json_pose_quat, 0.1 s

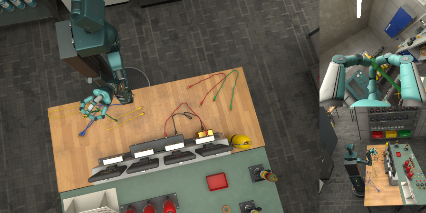R -34 -433 732, -65 -67 36, -40 -11 -91, 15, tips 0 -13 133, 14 8 137, -15 9 136. Base. Camera 254 -566 1482, 3 14 -99, 98 -21 0
{"arm": {"position": [-0.034, -0.433, 0.732], "rotation": [0.391, -0.152, -0.543, 0.728], "gripper": 0.015, "thumb": [0.000, -0.013, 0.133], "index": [0.014, 0.008, 0.137], "middle": [-0.015, 0.009, 0.136]}, "base": [0.000, 0.000, 0.000]}

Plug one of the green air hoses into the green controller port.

{"arm": {"gripper": 0.000, "thumb": [0.000, -0.011, 0.133], "index": [0.001, 0.006, 0.128], "middle": [-0.002, 0.006, 0.127]}}
